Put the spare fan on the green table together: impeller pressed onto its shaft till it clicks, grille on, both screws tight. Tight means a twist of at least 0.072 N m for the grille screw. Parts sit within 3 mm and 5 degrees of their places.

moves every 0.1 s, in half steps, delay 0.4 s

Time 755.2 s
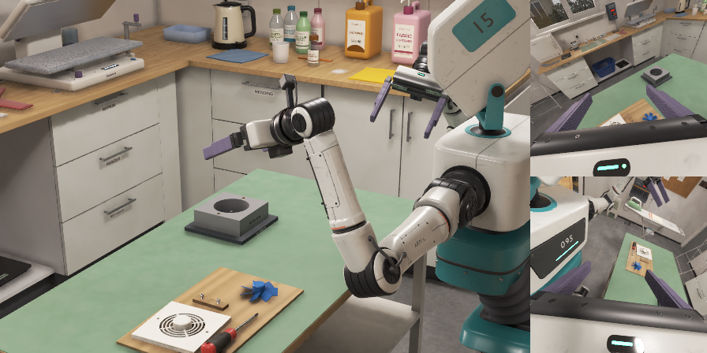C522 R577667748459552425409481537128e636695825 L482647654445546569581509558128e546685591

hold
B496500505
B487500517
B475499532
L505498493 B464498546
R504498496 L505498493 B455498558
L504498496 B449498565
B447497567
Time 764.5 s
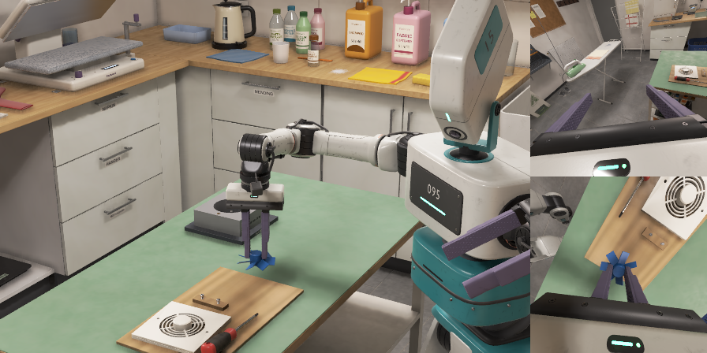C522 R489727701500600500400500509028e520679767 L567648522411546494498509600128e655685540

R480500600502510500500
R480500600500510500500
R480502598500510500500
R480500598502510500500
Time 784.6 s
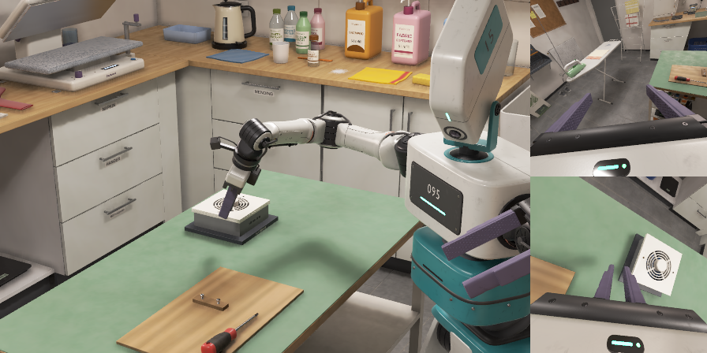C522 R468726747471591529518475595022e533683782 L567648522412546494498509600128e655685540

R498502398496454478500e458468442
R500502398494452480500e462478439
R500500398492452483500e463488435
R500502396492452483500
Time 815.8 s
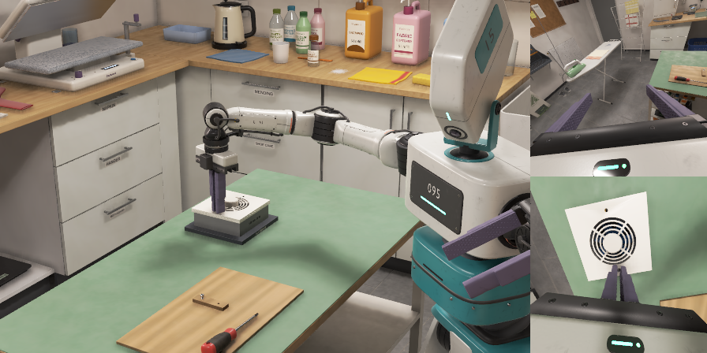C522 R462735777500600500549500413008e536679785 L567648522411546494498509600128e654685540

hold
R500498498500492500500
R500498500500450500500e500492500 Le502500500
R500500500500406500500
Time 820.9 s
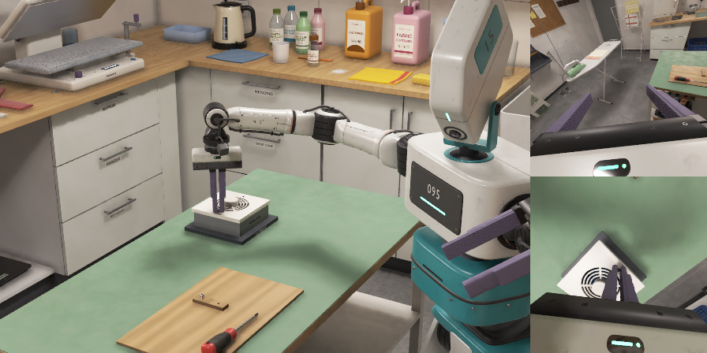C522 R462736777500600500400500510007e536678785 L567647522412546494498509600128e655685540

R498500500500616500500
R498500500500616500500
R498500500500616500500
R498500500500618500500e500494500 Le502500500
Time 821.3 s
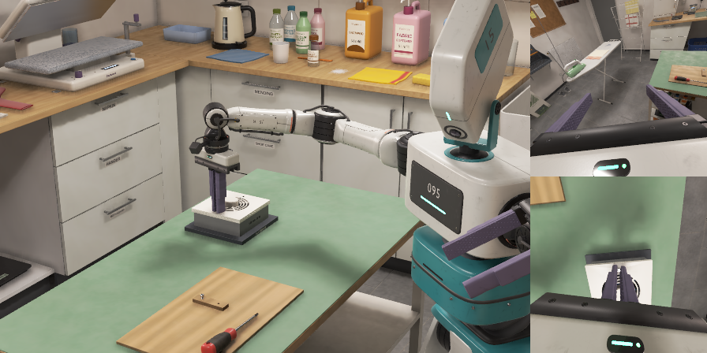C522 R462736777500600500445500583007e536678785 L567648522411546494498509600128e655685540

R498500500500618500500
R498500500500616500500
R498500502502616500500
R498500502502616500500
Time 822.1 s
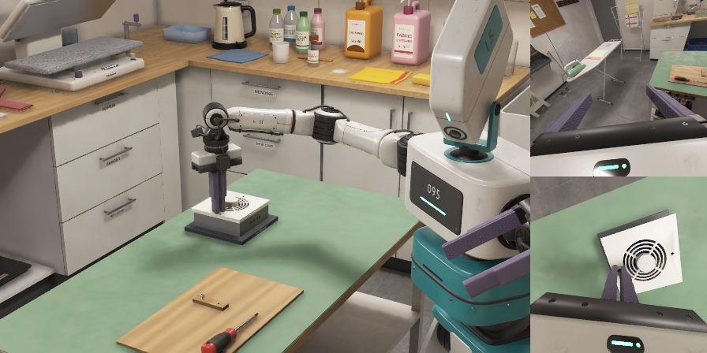C522 R462736777500600500593500536007e536678785 L567647522411546494498509600128e655685540

R498500502500616500500
R498500502500608500510e500496502
R500500502500568500507
hold
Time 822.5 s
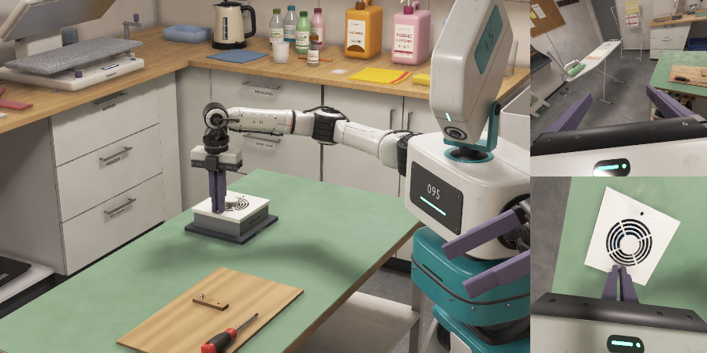C522 R462736777500600500587500450007e536679785 L567647522411546494498509600128e655685540

hold
hold
R500500500500500500500
R500500498500492500500
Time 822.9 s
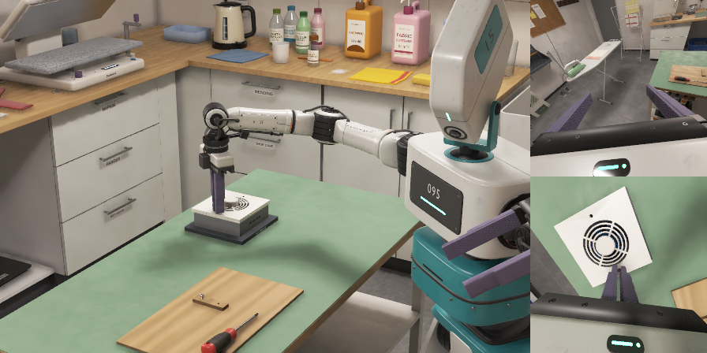C522 R462736777500600500540500408007e536678785 L567647522412546494498509600128e655685540

R500500498500454500500
R500500500500412500500
R500500500500394500500
R500500500500390500500
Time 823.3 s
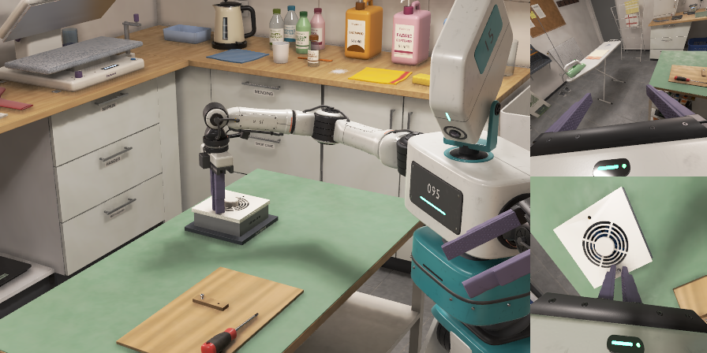C522 R462736778500600500541500409014e536678785 L567647522412546494498509600128e655685540

R500500500500390500500
R500500500500390500500
R500500500500390502500
R500500500500390502500
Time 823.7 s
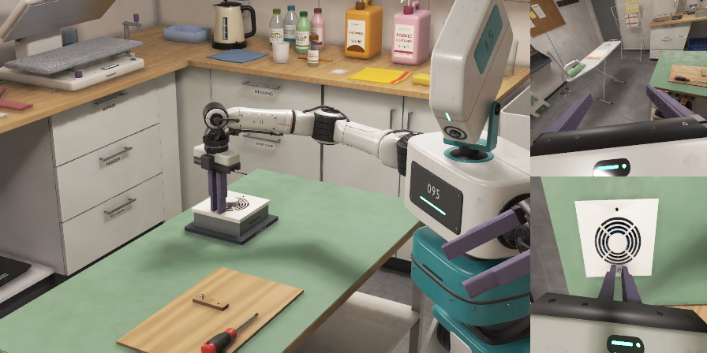C522 R462736777500600500588500453014e536678785 L567647522412546494498509600128e655685540

R500500500500392500500
R500500500500392500500e500492500 Le502500500
R500500500500390500500
R500498500500390500500
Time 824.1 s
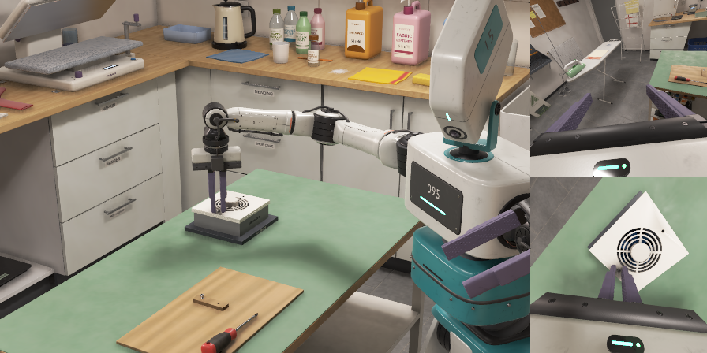C522 R462736777500600500594500535014e536679785 L567647522412546494498509600128e655685540

R500500500500390500500
R498500500500390502500
R500500500500390502500
R500500500500390500500
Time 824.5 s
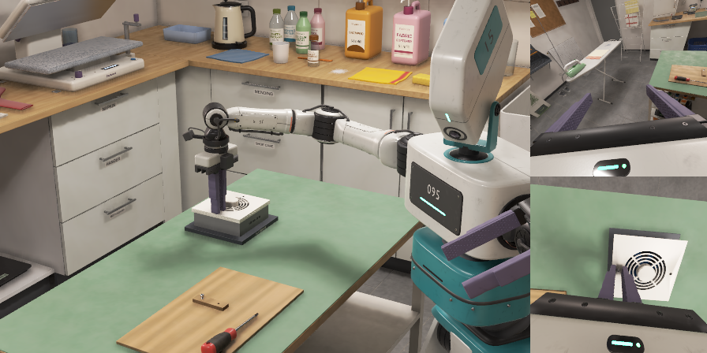C522 R462736777500600500537500593014e536678785 L567648522412546494498509600128e655685540

R500500500500392500500
R500500500500392500500
R500500500500390500500
R500500500500390500500
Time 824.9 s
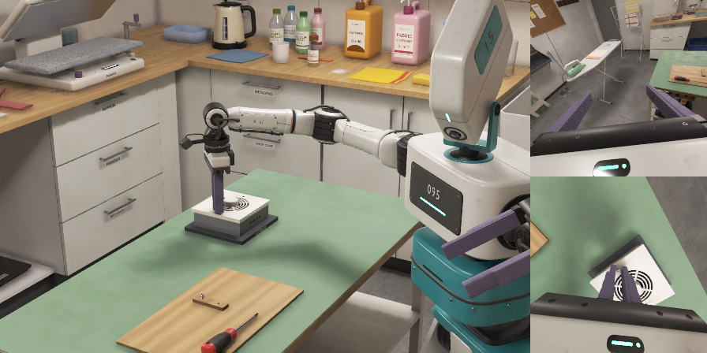C522 R462735777500600500455500589014e536678785 L567647522412546494498509600128e655685540

R500500500500390500500
R500500500500390500500e500494500
R500500500500390500500
R500502500500398500500
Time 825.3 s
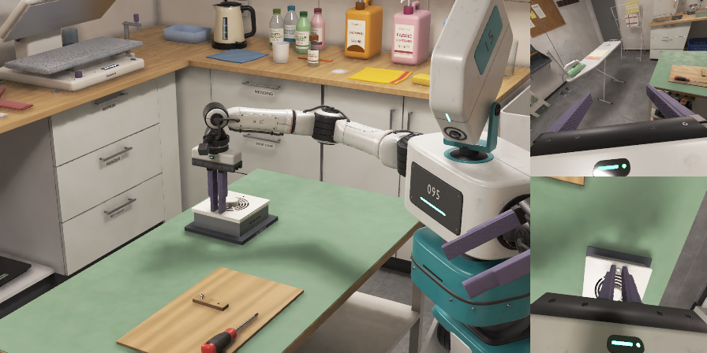C522 R462735777500600500403500526014e536678785 L567647522412546494498509600128e655685540

R500502500502438500500
R500500500502480500500
hold
hold
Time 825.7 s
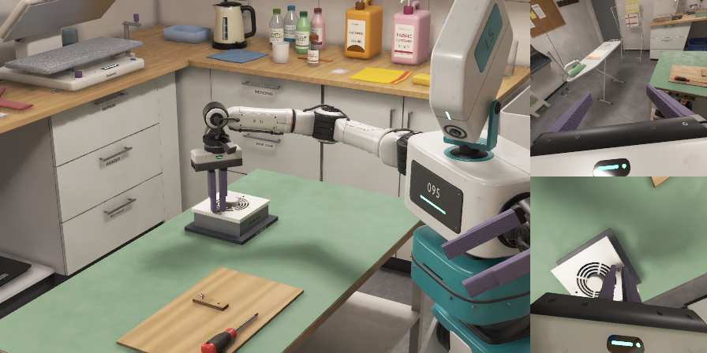C522 R462735777500600500416500446014e536678785 L567647522411546494498509600128e655685540

R500500500500500500486
hold
hold
hold
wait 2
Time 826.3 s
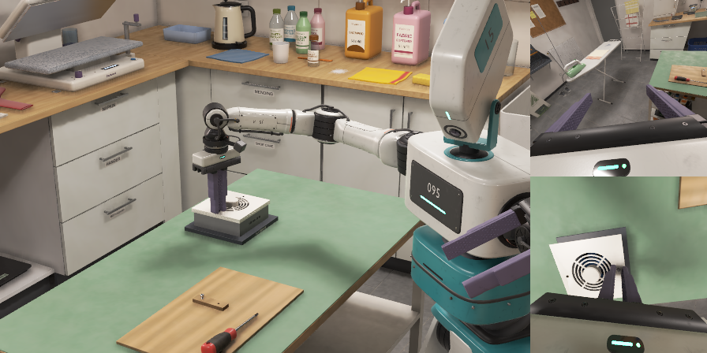C522 R462736777500600500427500431014e536678785 L567647522412546494498509600128e655685540

R500500500498526500500
R500500500498570500500
R500500500500598500500
R500500500500606500500
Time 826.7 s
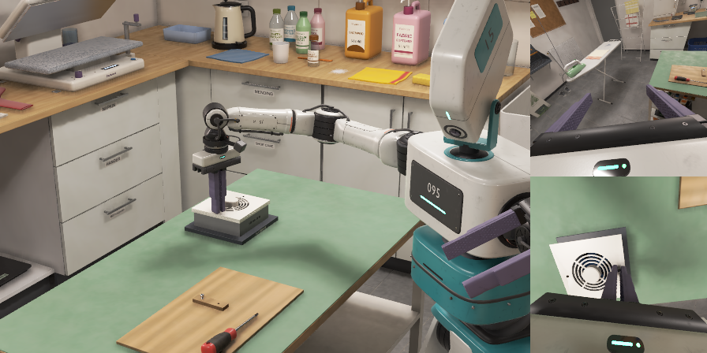C522 R462736777500600500427500431007e536678785 L567647522412546494498509600128e655685540

R498500500500608500500
R498500500500608500500
R498500500500608500500
R498500500500608500500
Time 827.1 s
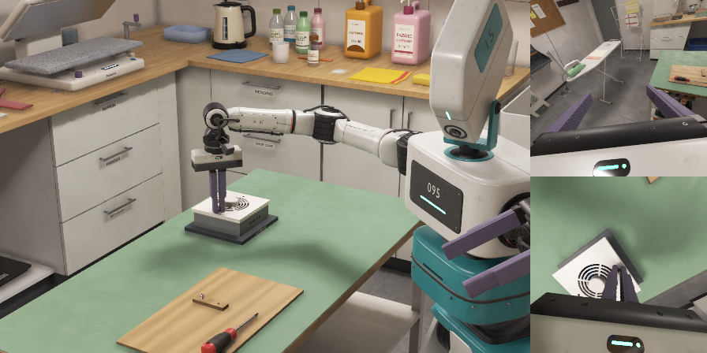C522 R462736777500600500400500491007e536678785 L567647522412546494498509600128e655685540

R498500500500610500500e500494500 Le500500498
R498498500500610500500
R498498500500608500500
R498500500500608500500
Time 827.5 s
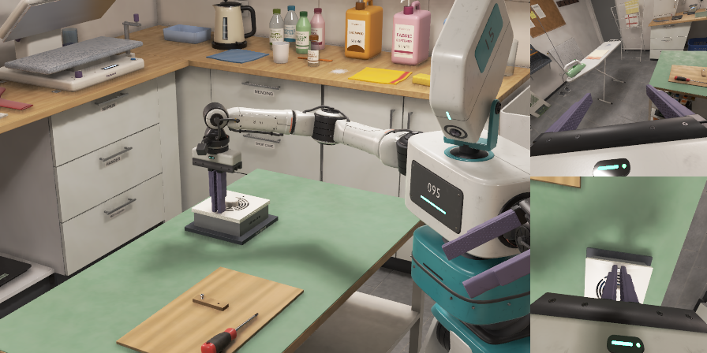C522 R462736777500600500426500567007e536678785 L567647522411546494498509600128e655685540

R498500500500608502500
R498498500502608502500
R498498500500610500500
R498498500500610500500
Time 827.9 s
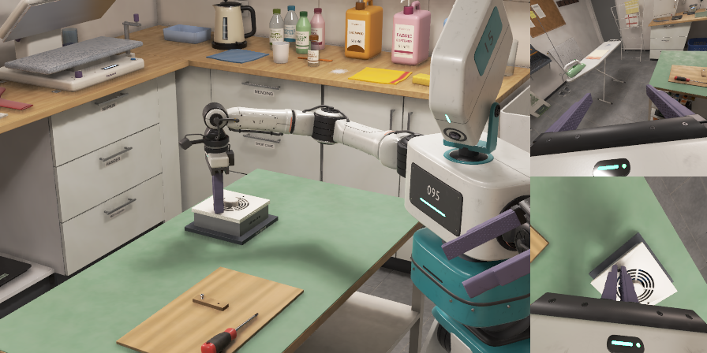C522 R462736777500600500500500600007e536678785 L567647522411546494498509600128e655685540

R498500500500608500500
R500500500500608500500
R500500500500610500500e500496502
R500500500500610500500
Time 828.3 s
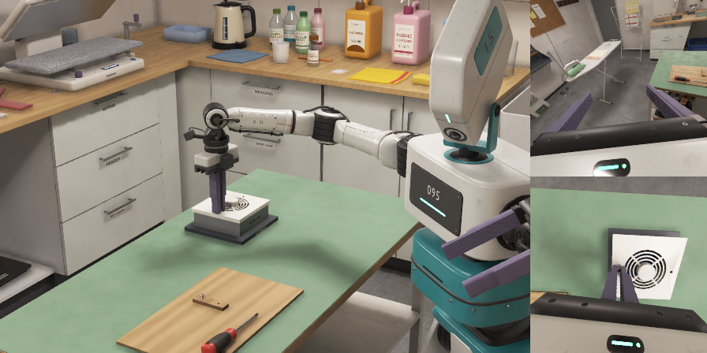C522 R462736777500600500574500567007e536678785 L567647522412546494498509600128e655685540

R500500500500610500500
R498500500500610500500
R498500500500610500500
R498500500500610500500
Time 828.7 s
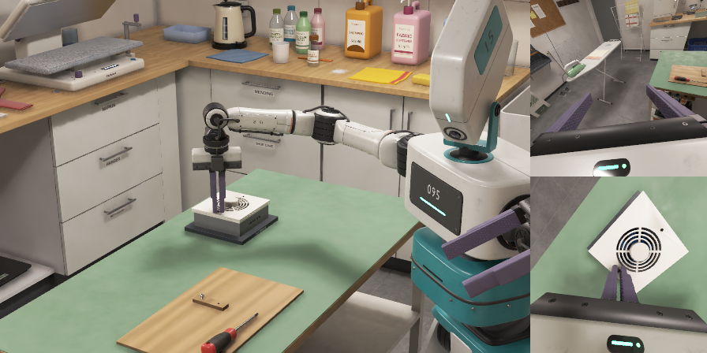C522 R462736777500600500600500490007e537678786 L567647522412546494498509600128e655685540

R498500500500584500500
R498500500500540500500
hold
hold
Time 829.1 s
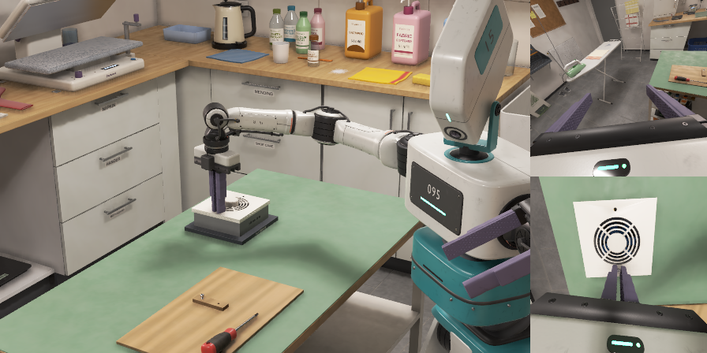C522 R462736777500600500560500420007e536679785 L567648522412546494498509600128e655685540

R500500502500500500515
hold
hold
hold
hold
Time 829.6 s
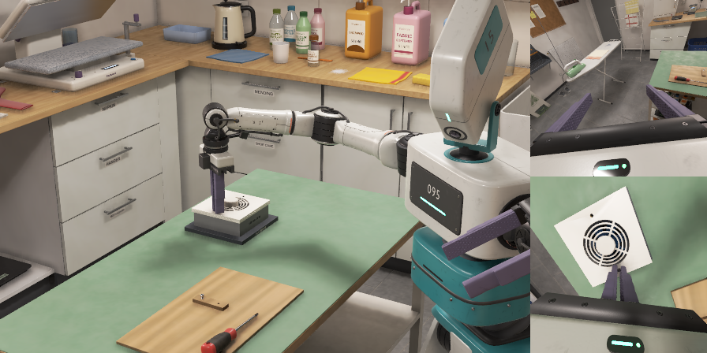C522 R462736777500600500545500411007e536679785 L567647522412546494498509600128e655685540

hold
R500480496
R499460488500498500500
R498458458500488500500
R499468426500472500500e484488485 Le500502500
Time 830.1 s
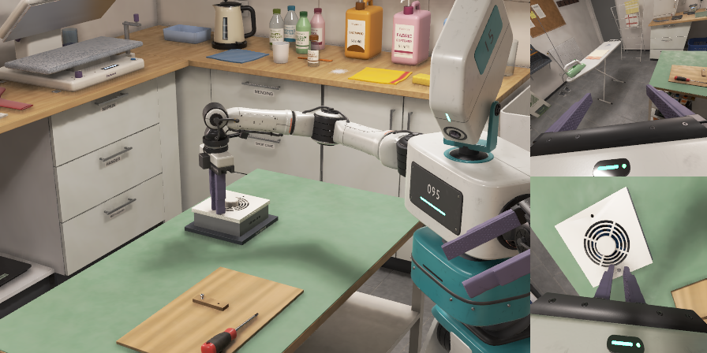C522 R462736778500600500545500411022e536679785 L567647522412546494498509600128e655685540

R497482406502446500500e482490482
R496494398500422500500
R496500396500412500500
R496500396500410500500
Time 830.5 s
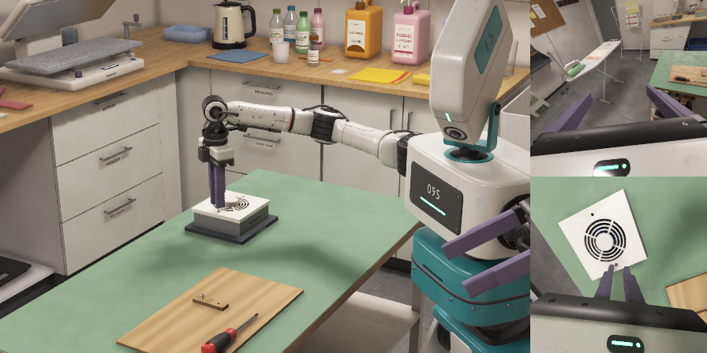C522 R462728771500600500551500414022e534677783 L567647522411546494498509600128e655685540

R496500396500410500500
R496500396498412498500
R498500396498412498500
R498500398500410500500
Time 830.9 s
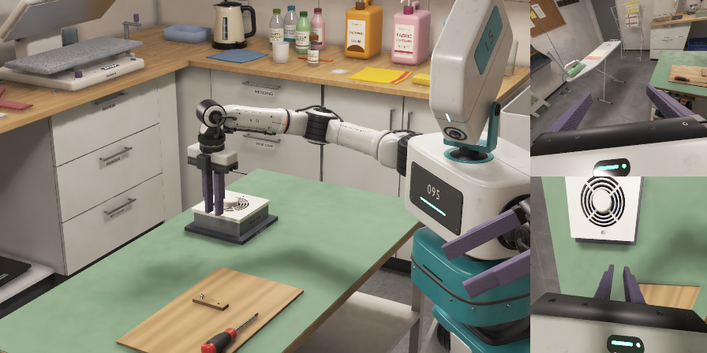C522 R461727748500600501590501457022e527676777 L567647522412546494498509600128e655685540

R496500396500410502500
R496500396498412500500
R496502398498412500500e469490435
R496504398500410500500
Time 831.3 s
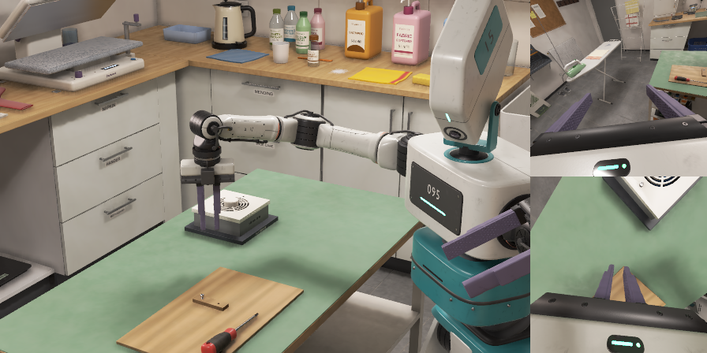C522 R460727725500600500597500525022e519677765 L567647522412546494498509600128e655685540

R496510398500410500500
R497522404498414500500
R497542426498436502500
R497558450498462502500
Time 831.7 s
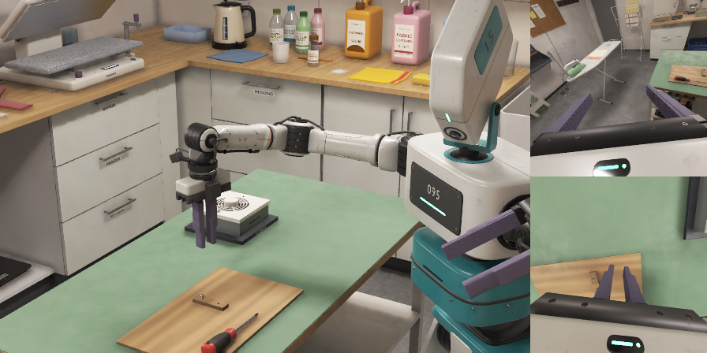C522 R460727702500600500559500581022e512675750 L567648522412546494498509600128e655685540

R497556474498482500500
R499544492
R500524500
hold
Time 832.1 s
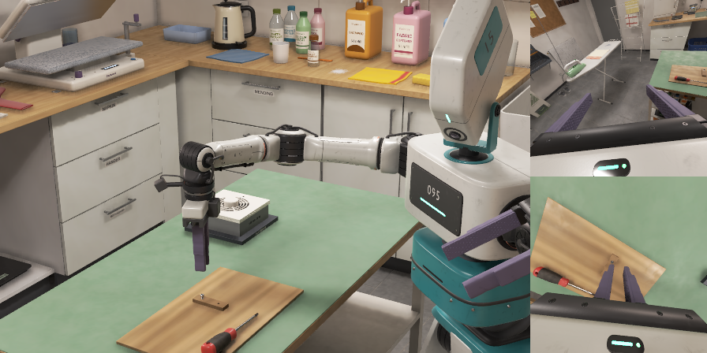C522 R459734683500600500507500600022e509678737 L567647522412546494498509600128e655685540

hold
hold
hold
hold
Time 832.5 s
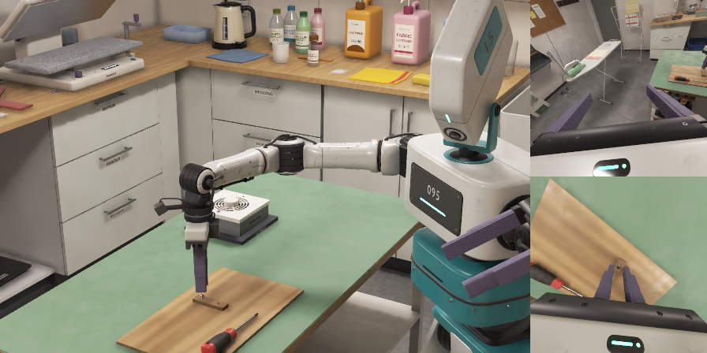C522 R459742681500600500502500600022e509681737 L567647522412546494498509600128e655685540

hold
R500512500
R500522500
R500524500
R500518500
R500510500
hold
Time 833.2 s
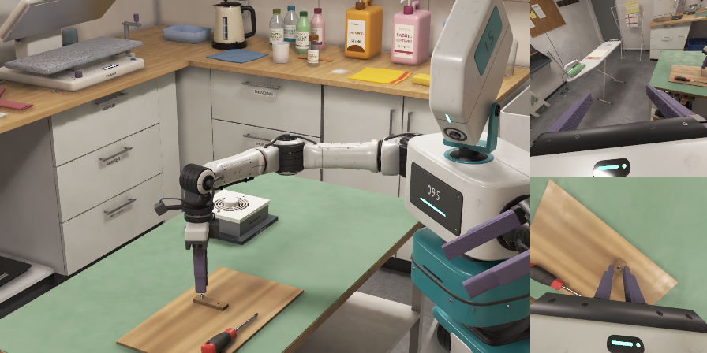C522 R459744681500600500502500600022e509682737 L567647522411546494498509600128e655685540

hold
R500500500502500500478
hold
R500500500
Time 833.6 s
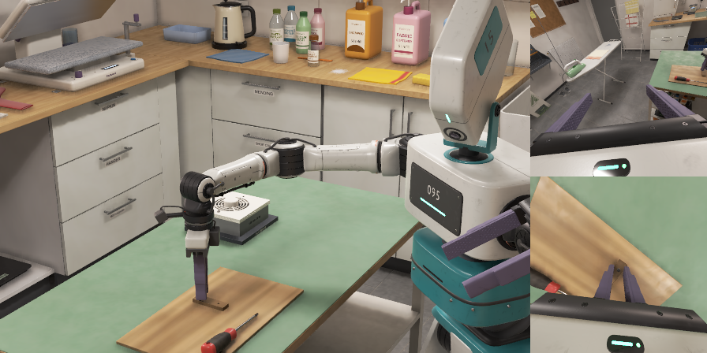C522 R459747681500600500502500600022e509683737 L567647522412546494498509600128e655685540

hold
hold
hold
hold
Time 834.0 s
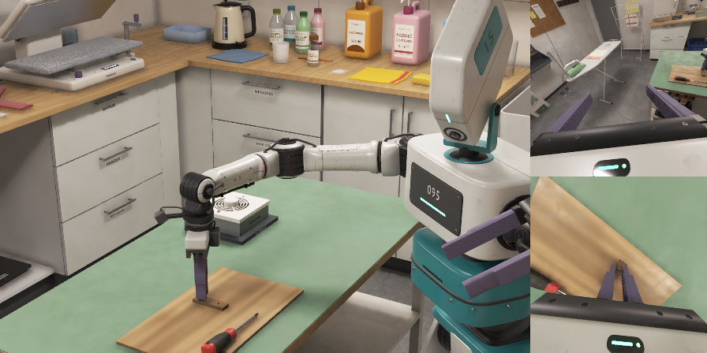C522 R459747681500600500502500600008e509683737 L567647522412546494498509600128e655685540

hold
R500480500
R500456502500498500500
R503432510498490500500
R504416522500480500500
R506416542500462500500
R510428563500444500500
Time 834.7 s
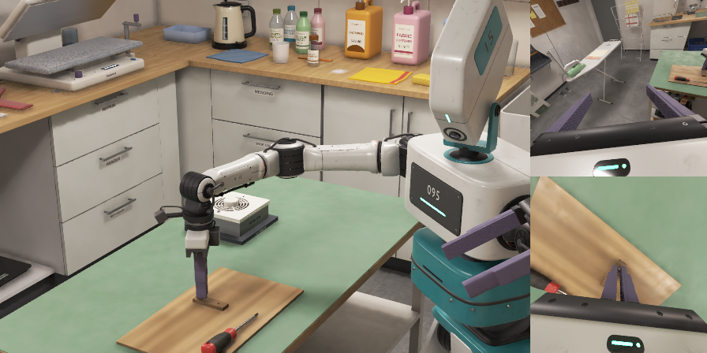C522 R459744681500600500502500600008e509681737 L567647522412546494498509600128e655685540

R514450583500436498500
R515472595502436498500
R516488599502436498500
R516496601500436500500
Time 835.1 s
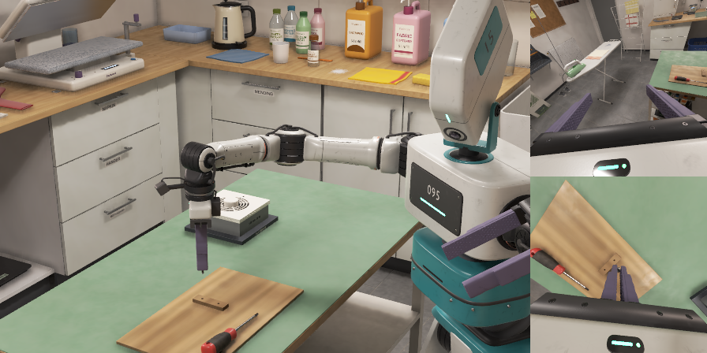C522 R460726688499600500479500598008e510674745 L567648522411546494498509600128e655685540

R516500601500436500500
R516502603502436498500
R516502601502436498500
R516500601500434500500
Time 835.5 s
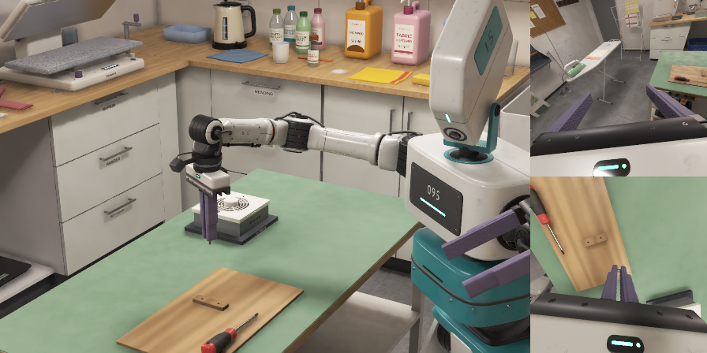C522 R463720709500600500435500576008e517673762 L567647522411546494498509600128e655685540

R516500603500434500500
R516500603502436500500
R516500601502436500500
R516500601500436500500
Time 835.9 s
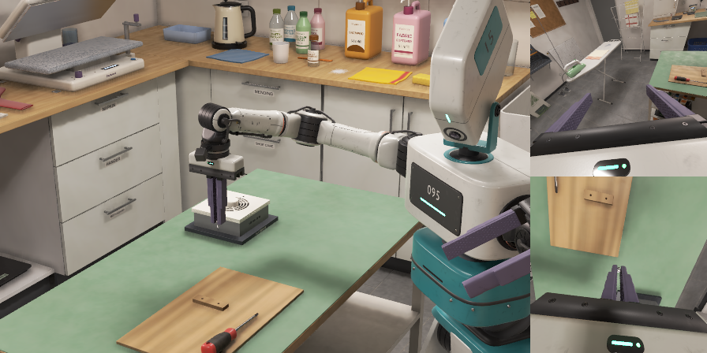C522 R467721732500600500407500536008e527675776 L567647522411546494498509600128e655685540

R516500601500434500500
R516500601502434500500
R516500601502436500500
R516500603502436500500
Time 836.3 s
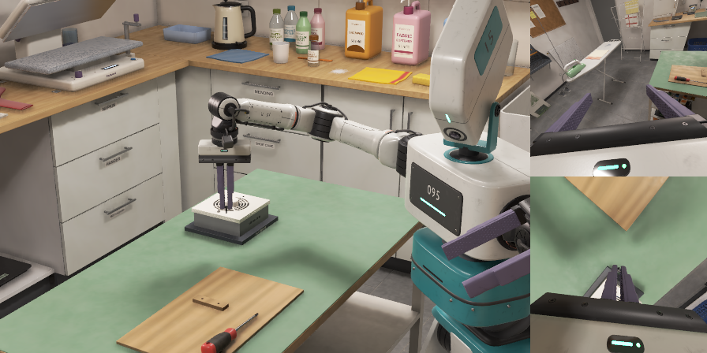C522 R471721755500600500401500487008e537676786 L567647522411546494498509600128e655685540

R516500603502434500500
R516502601502438500500
R513508595502454500500
R512516585502470500500
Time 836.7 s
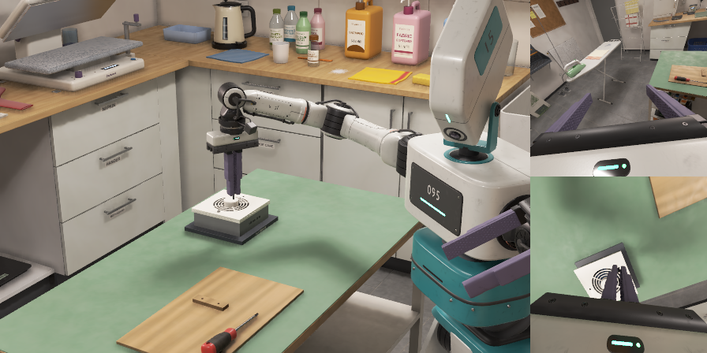C522 R474721778500600499419499442008e546676792 L567647522411546494498509600128e655685540

R507526554
R502532522
R501520506
R500506500
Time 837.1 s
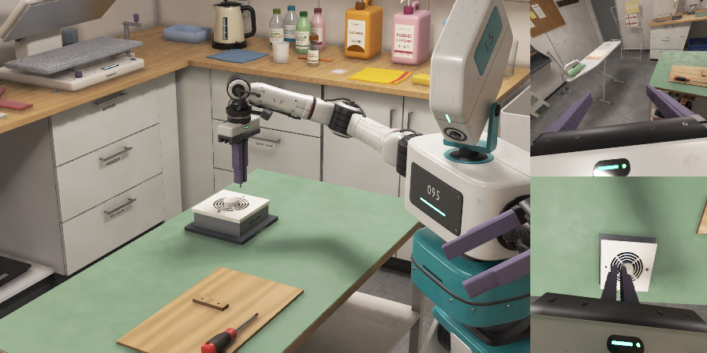C522 R477722799500600499448499415008e549676794 L567647522411546494498509600128e655685540

hold
hold
hold
R500500500500498500500
